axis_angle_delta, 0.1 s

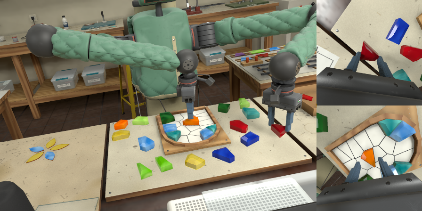R 595 19 860, -1 0 -100, 96 -27 -1, 52. L 779 283 852, 0 -1 -100, -84 -55 1, 49. Camera 1546 -165 1371, -90 6 -43, 12 98 -13

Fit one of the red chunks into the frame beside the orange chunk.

right position: 2.2 -2.1 1.1; rotation: -0.02 0.01 1.00 4.0; gripper: 7.8
left position: -1.5 -2.9 2.1; rotation: 0.06 0.01 -1.00 7.0; gripper: 3.9
